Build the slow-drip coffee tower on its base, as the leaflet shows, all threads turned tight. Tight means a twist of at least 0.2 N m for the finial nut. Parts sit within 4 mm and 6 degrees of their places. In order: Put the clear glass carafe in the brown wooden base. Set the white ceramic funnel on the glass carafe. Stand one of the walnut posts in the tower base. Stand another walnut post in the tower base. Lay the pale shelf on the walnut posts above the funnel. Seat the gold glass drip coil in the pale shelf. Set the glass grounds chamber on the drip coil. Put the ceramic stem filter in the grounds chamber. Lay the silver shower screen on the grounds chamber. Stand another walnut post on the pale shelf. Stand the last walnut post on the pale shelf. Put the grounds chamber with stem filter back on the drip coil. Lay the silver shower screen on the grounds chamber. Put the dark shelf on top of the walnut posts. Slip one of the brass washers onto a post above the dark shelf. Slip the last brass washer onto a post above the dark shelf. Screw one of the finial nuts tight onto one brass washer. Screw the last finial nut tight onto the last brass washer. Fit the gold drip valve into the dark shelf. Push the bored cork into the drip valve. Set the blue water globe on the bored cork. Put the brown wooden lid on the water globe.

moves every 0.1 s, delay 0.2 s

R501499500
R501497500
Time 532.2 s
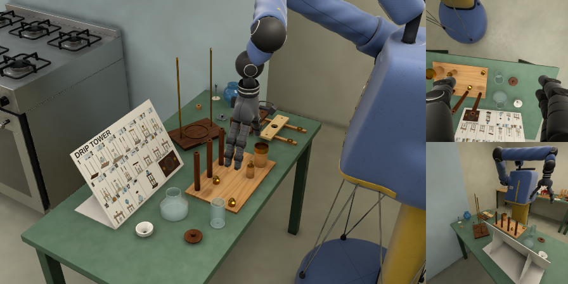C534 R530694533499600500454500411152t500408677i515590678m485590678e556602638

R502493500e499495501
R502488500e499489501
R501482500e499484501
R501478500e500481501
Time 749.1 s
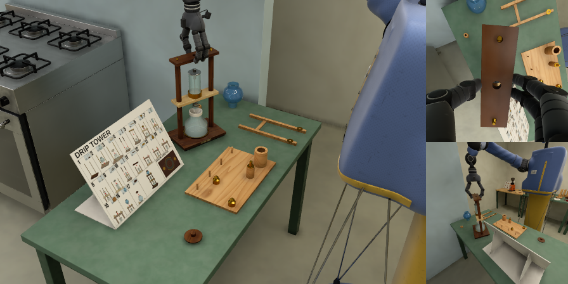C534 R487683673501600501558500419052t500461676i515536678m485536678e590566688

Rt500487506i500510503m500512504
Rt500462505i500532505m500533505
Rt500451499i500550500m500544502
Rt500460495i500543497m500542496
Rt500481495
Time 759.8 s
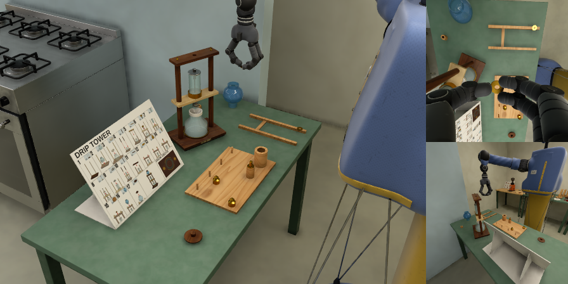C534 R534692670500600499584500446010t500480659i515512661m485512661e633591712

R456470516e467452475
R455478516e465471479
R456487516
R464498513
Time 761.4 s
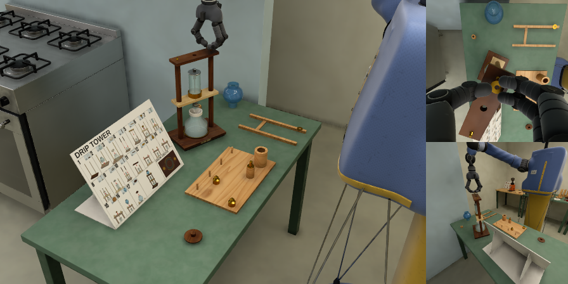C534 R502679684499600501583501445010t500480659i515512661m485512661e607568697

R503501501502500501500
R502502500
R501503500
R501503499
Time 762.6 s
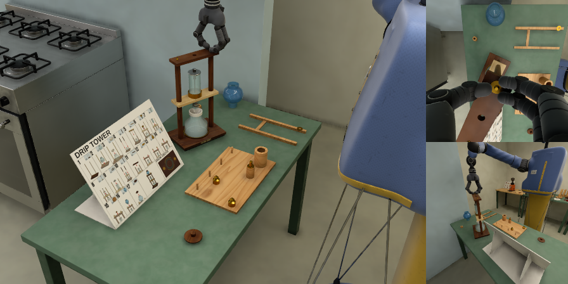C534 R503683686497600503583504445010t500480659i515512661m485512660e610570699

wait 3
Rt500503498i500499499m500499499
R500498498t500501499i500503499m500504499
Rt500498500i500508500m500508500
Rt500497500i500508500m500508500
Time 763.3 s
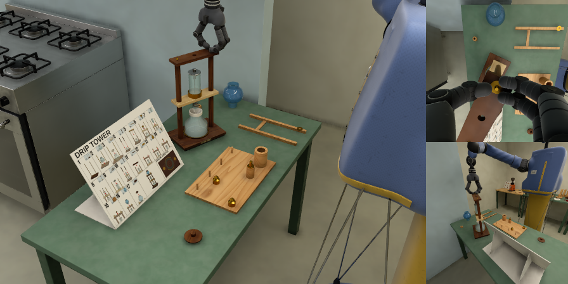C534 R503683686497600503583504445010t500480659i515512661m485512660e610570699

Ri500507500m500507500
Rm500503500
hold
hold
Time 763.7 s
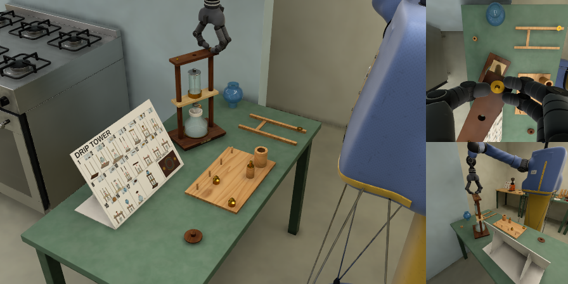C534 R503683686497600503583504445020t500478659i515520660m485521660e610570699

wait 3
R501500498
hold
R500500499
hold
hold
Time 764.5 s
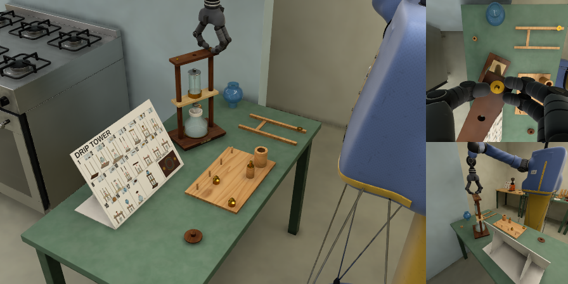C534 R503684686497600503583504445021t500477659i515521660m485521660e610570699

Rt500503500i500499501m500499501
Rt500506500i500495500m500495500
hold
Rt500504500i500495500m500495500
R501499498t500499499i500495500m500496500
Ri500495500m500496500
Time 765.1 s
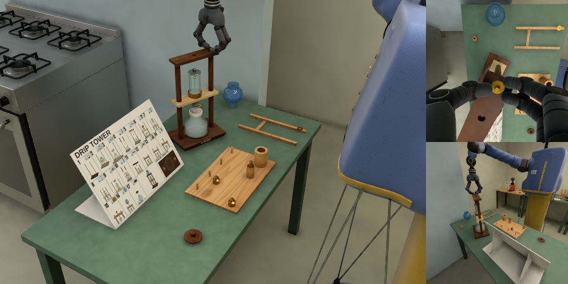C534 R503684686497600503583504445015t500481659i515518660m485518660e610570699

Ri500495500m500496500
Ri500495501m500496501
Ri500495500m500496500
R500500499i500495500m500495500
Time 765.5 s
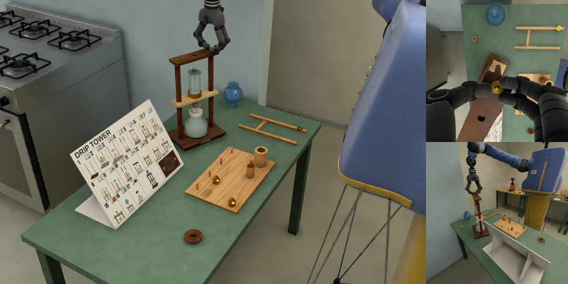C534 R503684686497600503583504445010t500480658i515513660m485513659e610570699

R500500499t500502500i500499500m500499500
Rt500504499i500499499m500499499
Rt500505498i500498498m500499499
hold
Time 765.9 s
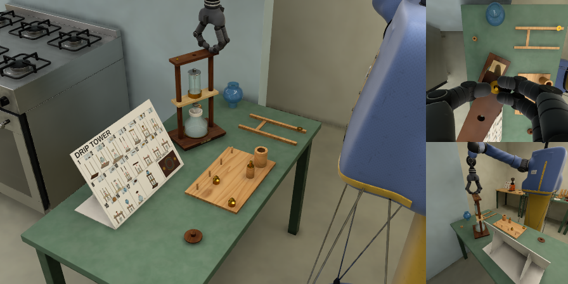C534 R503683686497600503583504445009t500479659i515510661m485510660e610570699

Rt500505498i500496499m500497499
R501499498
hold
hold
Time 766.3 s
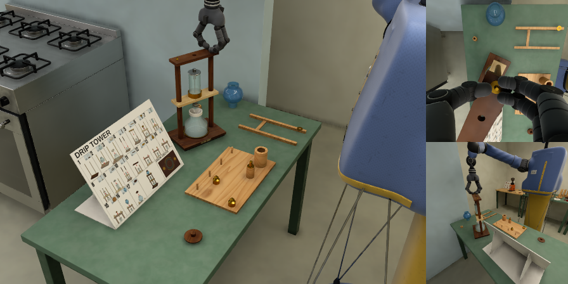C534 R503684686497600503583504445009t500480659i515511660m485511660e610570699

hold
hold
hold
hold
R500498499
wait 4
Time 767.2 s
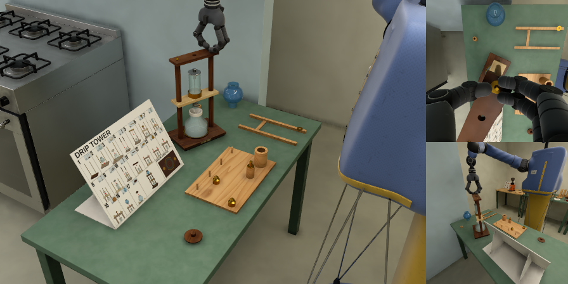C534 R503683686497600503583504445008t500480659i515511661m485511660e610570699

R501498498
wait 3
Ri500498498m500498499
Rt500502498i500503498m500503499
Rt500498499i500508499m500508499
Rt500497500i500510500m500509500
Ri500509500m500508500
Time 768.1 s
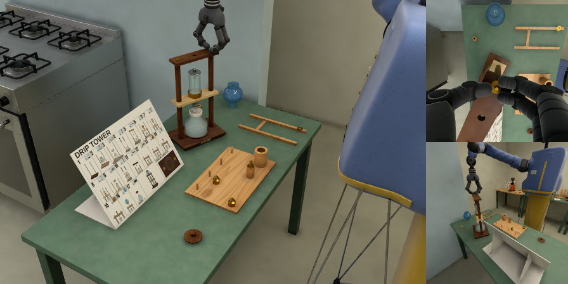C534 R503683686497600503583504445009t500480659i515511660m485512660e610570699

Rt500498500i500505500
Rm500501500
hold
hold
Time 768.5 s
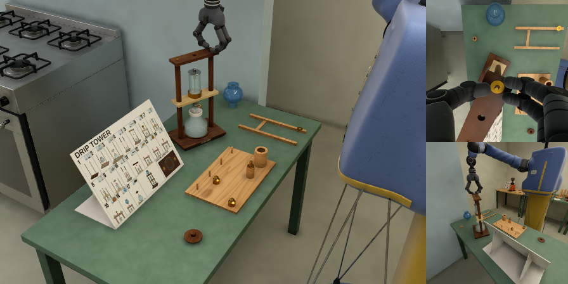C534 R503683686497600503583504445021t500478659i515521660m485521660e610570699

hold
hold
R501499498
R501500498
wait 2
R500499499
hold
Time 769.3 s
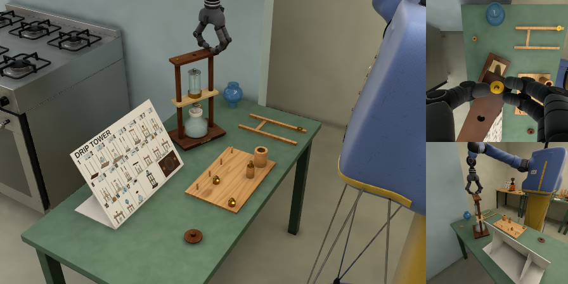C534 R503684686497600503583504445021t500477658i515521660m485521660e610570699

Ri500499500m500501500
hold
Rt500506500i500495500m500495500
Rt500505500m500496500
Ri500495500m500496500
R501500498t500499500i500495501m500496501
Rm500496501
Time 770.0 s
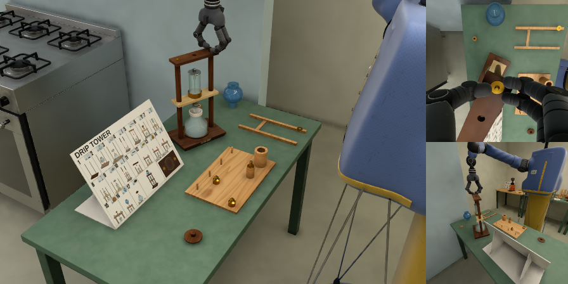C534 R503684686497600503583504445017t500480658i515519660m485519660e610570699

Ri500496501m500496501
R500499499i500495500m500495500
Ri500495500m500495500
Ri500495500m500495500
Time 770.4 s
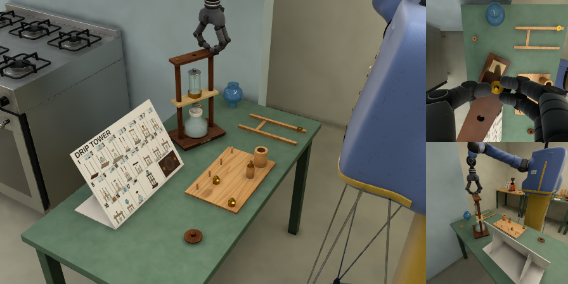C534 R504684686497600503583504445012t500479659i515513660m485514660e610570699

Ri500496500m500495500
R500500498t500504499i500499499m500499499
Rt500505498i500499498m500499498
R500499499t500505498
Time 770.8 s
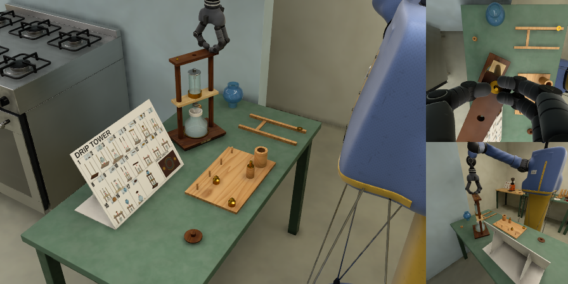C534 R504683686497600503583504445009t500478659i515509661m485510660e610570699

Rt500506498i500497499m500497499
hold
R501499498
hold
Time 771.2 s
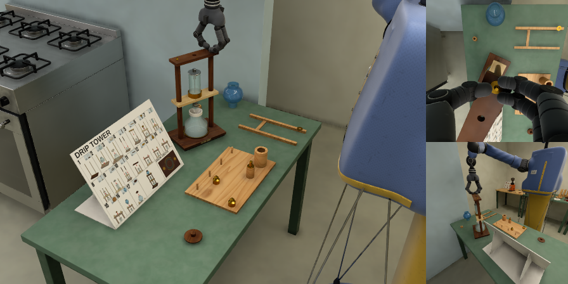C534 R503684686497600503583504445008t500480659i515510660m485511660e610570699

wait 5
R500499499
hold
hold
hold
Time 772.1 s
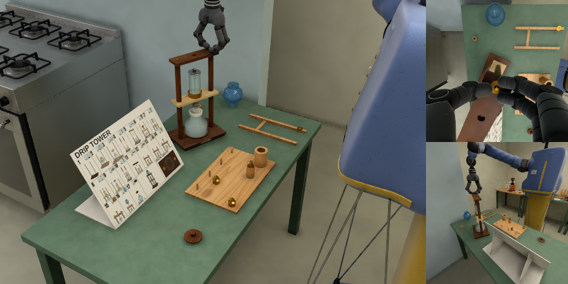C534 R503683686497600503583504445008t500481659i515510661m485511660e610570699

hold
R501499498
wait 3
Rt500504498i500497499m500498499
R501498498t500501498i500503499m500503499
Rt500498500i500509500m500508500
Rt500497500i500510500m500510500
Rt500496501i500509500
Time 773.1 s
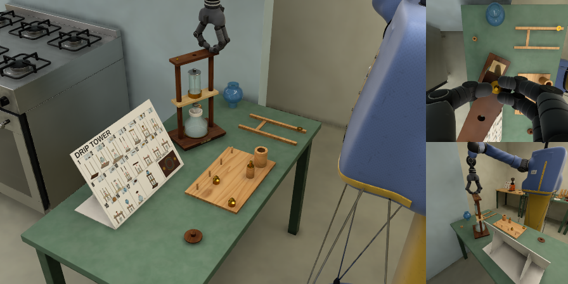C534 R504683686497600503583504445008t500481659i515511660m485512660e610570699

Rt500498500
Ri500502500
hold
R500499498
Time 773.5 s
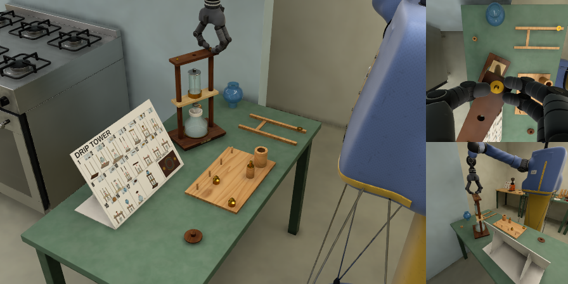C534 R504683686497600503583504445021t500478659i515521660m485521660e610570699

hold
hold
hold
R498498501
R496498502
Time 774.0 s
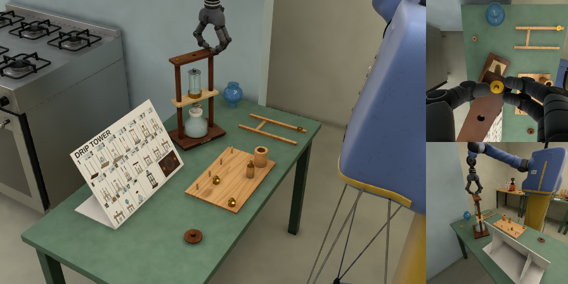C534 R503683686497600503583504445021t500477659i515521660m485521660e610570699

R497499501
hold
hold
hold
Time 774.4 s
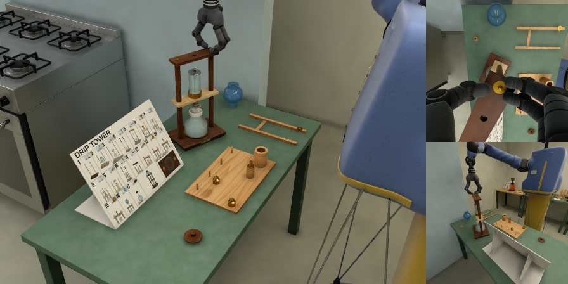C534 R502683687497600503583504445021t500477659i515521660m485521660e609571699

R502498497
R503498497
hold
R501498498
hold
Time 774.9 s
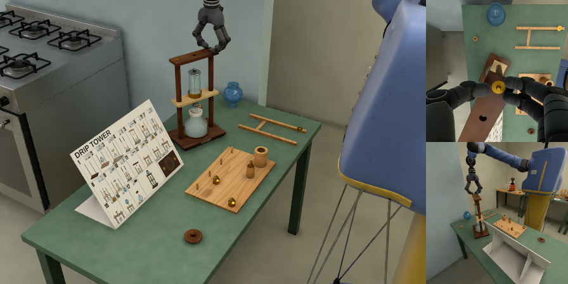C534 R503683686497600503583504445021t500477659i515521660m485521660e609570699

hold
R501489499t500496500i500503500m500504500
R503480499t500495500i500505500m500505500
R510481498
R520490498
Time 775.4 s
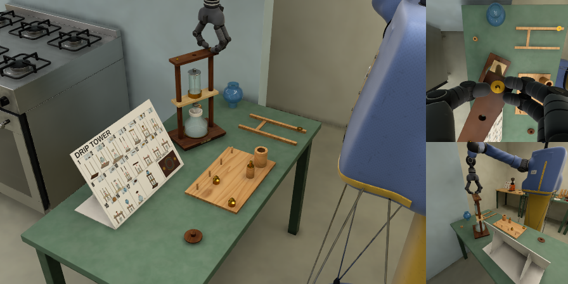C534 R503682686497600503583504445022t500477659i515522660m485522660e610570699

R525501499
R527509499e520507509
R526515499e519509509
R524516498e518511509
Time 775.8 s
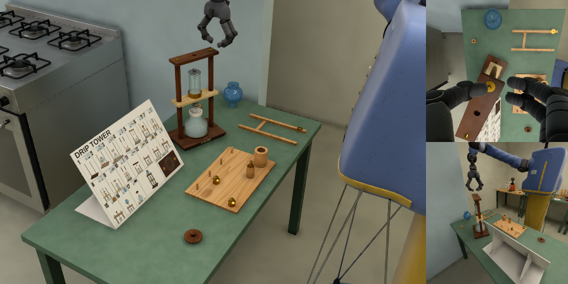C534 R510678686497600503583504445031t500473659i515526660m485526660e617569701

R525519497e518513509
R528522497500499499500
R533528497
R536533498
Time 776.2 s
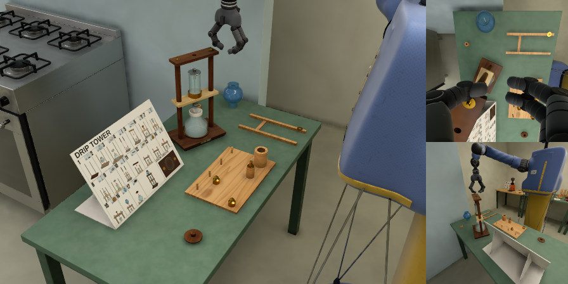C534 R520685686497600503583504445031t500473659i515526660m485526660e626572705

R538537497499500500500
R538537497499499500500e527523510
R538539497e527522509
R536538496e526524508
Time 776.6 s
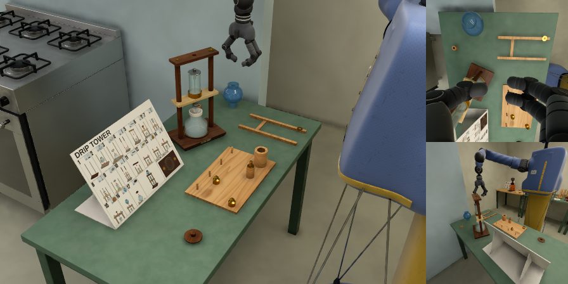C534 R535700686497600503584504446031t500473659i515526660m485526660e637581710

R537539497499500499500e527526508
R538539497499499499500e528525507
R538539497e528525506
R538539497e529526505
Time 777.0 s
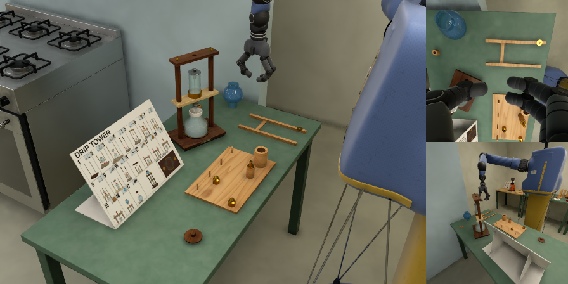C534 R551717685498600502584503446031t500473659i515526660m485526660e648590713

R538538498e527523503
R539538497500499500500
R539537498
R540537498499499499500
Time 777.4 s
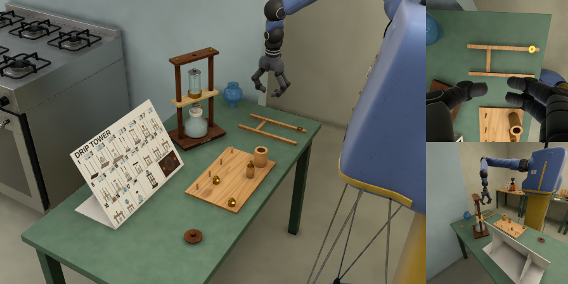C534 R567735685499600501585502447031t500473659i515526660m485526660e659600715

R540536499
R540536499e530519498
R541536499e530518497
R538533499
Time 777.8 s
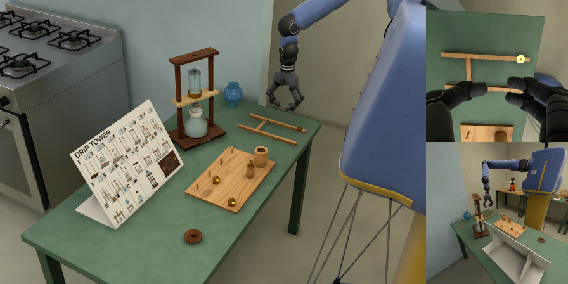C534 R584751684500600500586500448031t500473659i515526660m485526660e671610716

R530528499e525517496
R520520499e521517497
R510510499e513512497
hold
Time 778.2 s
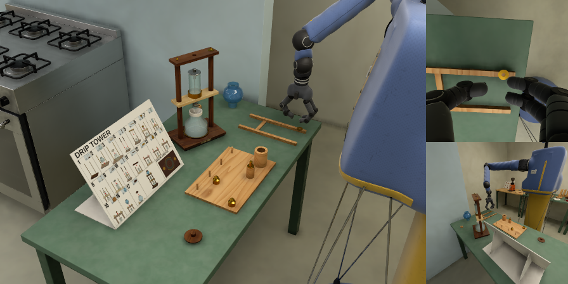C534 R599766685500600500586500448031t500473659i515526660m485526660e682617714

R500498499
hold
R500499499
R500502498500499500500
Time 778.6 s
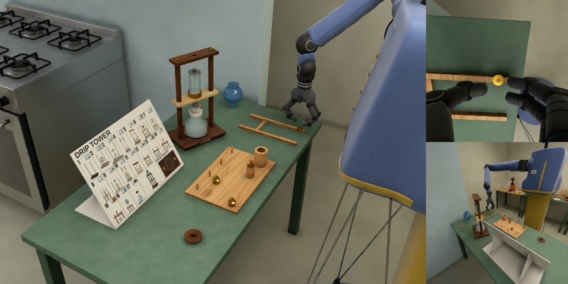C534 R602769685500600500586500448031t500473659i515526660m485526660e685619714

R501505498e500505500
R501508498e500509499
R501510498e498508500
R500511499e498509500
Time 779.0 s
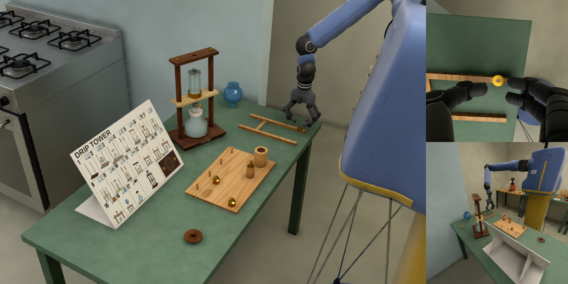C534 R602770685500600500586500449031t500473659i515526660m485526660e684620714

R500509499500500500500e499508500
R501505499e500504500
Re503502500
hold
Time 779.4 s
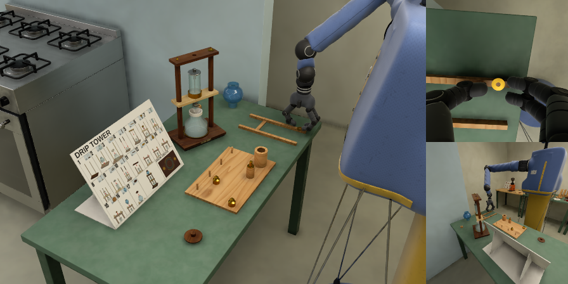C534 R602775684500600500586500449031t500473659i515526660m485526660e683624714

hold
hold
hold
R500499499
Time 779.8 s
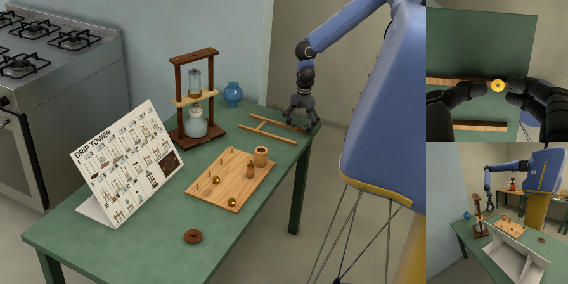C534 R602776684500600500586500449031t500473659i515526660m485526660e683624714

R500501499
R500503498e502505500
R500504498e501508499
R501504499e501507499
R501498499e501499500
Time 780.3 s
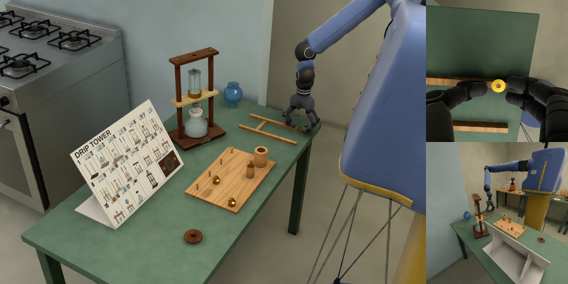C534 R602777684500600500586500449031t500473659i515526660m485526660e683625714

Re501498500
hold
hold
hold
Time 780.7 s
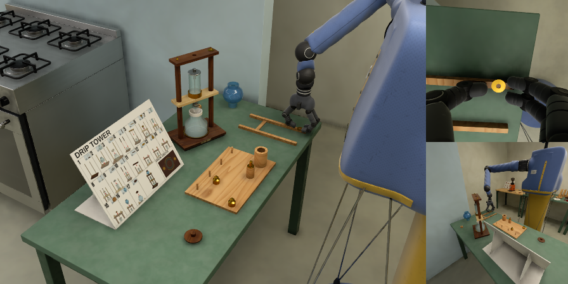C534 R602777684500600500586500449031t500472659i515526660m485526660e683626714

hold
Rt500507500i500495500m500496500
Rm500495500
R500499499500501500500i500495500m500495500
Rt500503500i500495500m500495500
Ri500495500m500495500
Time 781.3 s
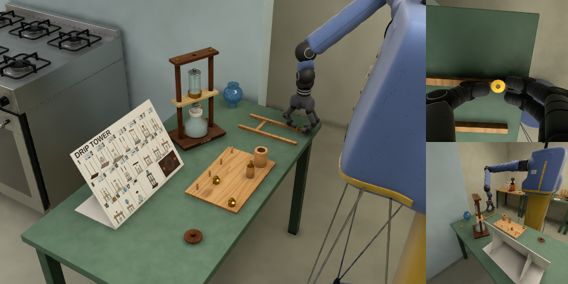C534 R602777684500600500586500449022t500478659i515522660m485523660e684626714

Rt500502500i500495500m500495500
Rt500503500i500495500m500495500
Rt500503500i500495500m500495500
Rt500499499i500499499m500499499
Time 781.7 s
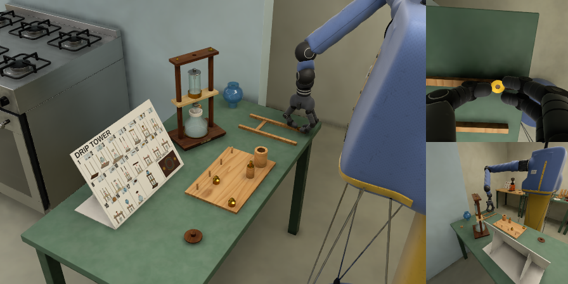C534 R602777684500600500586500448015t500480659i515517660m485517660e683626714

Rt500501498i500498498m500498498
R500500499t500502498i500498498
Rt500504499i500497499m500498499
Rt500503499
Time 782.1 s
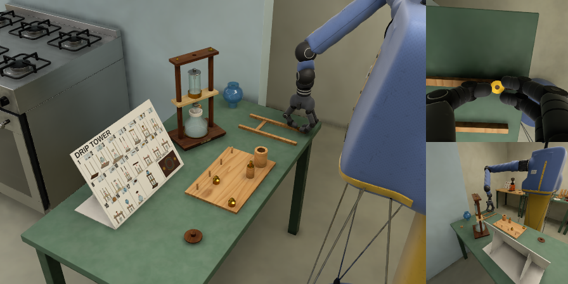C534 R602777684500600500586500448014t500480658i515516660m485516660e683626714

hold
hold
R500493499
R500487499e510501498
R497482498e509501498
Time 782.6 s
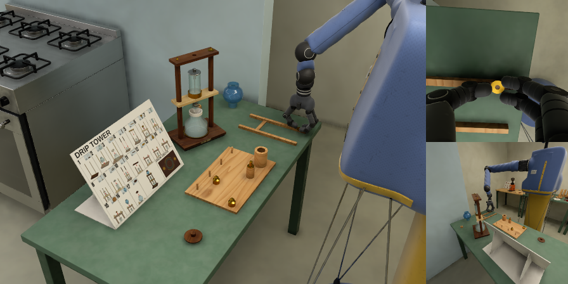C534 R602777684500600500586500448014t500480658i515516660m485516660e683626714

R492479496e503501499
R481470493e493496502
R473463491e484491504
R466458489
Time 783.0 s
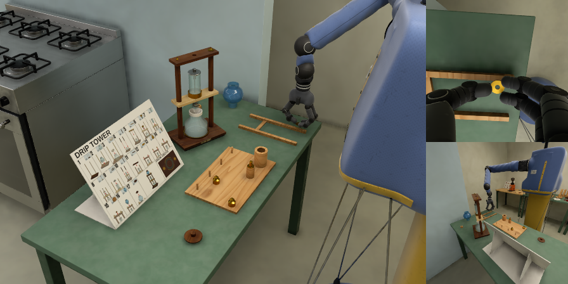C534 R599769684500600500586500448014t500480658i515516661m485516660e686626713

R464457488
R463457487
R463458487
R465461488
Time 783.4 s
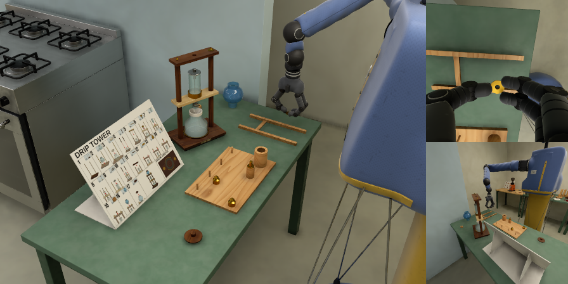C534 R585752679499600500586501448014t500480658i515516661m485516660e678622715

R469465488
R469466488e467477501
R465463487
R461460486500501499500
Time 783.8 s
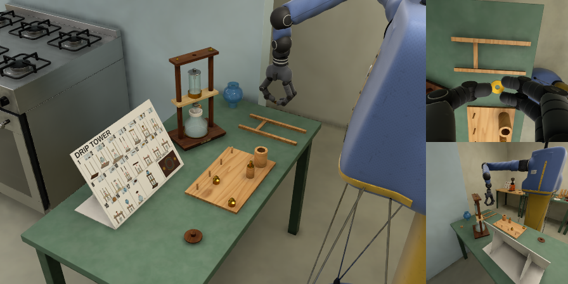C534 R571736674500600500586500448013t500480658i515516661m485516660e665617716

R461461484
R460461484
R460461485500500500500e462479494
R460462485e462476492
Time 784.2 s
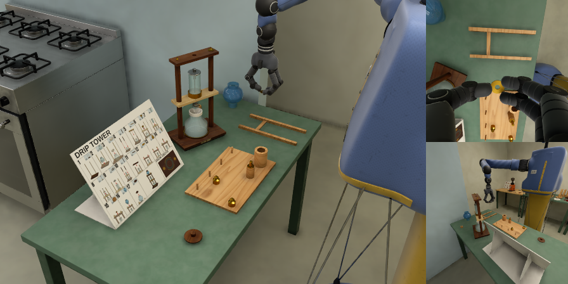C534 R555720669500600500585500447013t500480658i515516661m485516660e648607716

R460463485e462466489
R459465485e461453484
R458465486500501500500e461449480
R457466487e463461480
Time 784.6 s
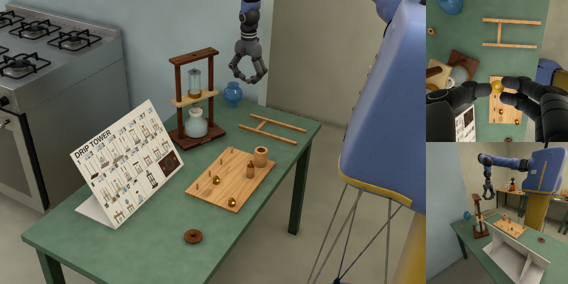C534 R537705663500600500585500447013t500480658i515516661m485516660e630595712

R455467487e462464477
R453469489e462468476
R451470490e462476477
R451474491500501501500e462486478
